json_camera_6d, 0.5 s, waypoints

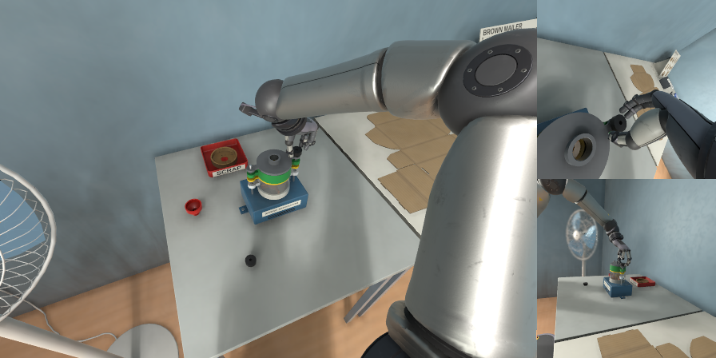R 71 -72 615, 0 67 74, 70 -53 48, 34, tips 12 16 105, 20 62 105, 5 62 106, -8 36 50. Base. Head -22 48. Camera 581, 0 -67 -74
{"arm": {"position": [0.071, -0.072, 0.615], "rotation": [-0.710, -0.521, 0.473, 0.704, -0.528, 0.476], "gripper": 0.034, "thumb": [0.012, 0.016, 0.105], "index": [0.020, 0.062, 0.105], "middle": [0.005, 0.062, 0.106], "ring": [-0.008, 0.036, 0.050]}, "base": [0.000, 0.000, 0.000], "head": [-0.390, 0.832]}

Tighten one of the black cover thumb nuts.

{"arm": {"position": [0.069, -0.071, 0.613], "rotation": [-0.970, 0.182, -0.159, -0.242, -0.718, 0.653], "gripper": 0.033, "thumb": [0.012, 0.016, 0.105], "index": [0.020, 0.062, 0.105], "middle": [0.005, 0.062, 0.105], "ring": [-0.008, 0.034, 0.055]}, "base": [0.000, 0.000, 0.000], "head": [-0.388, 0.832]}
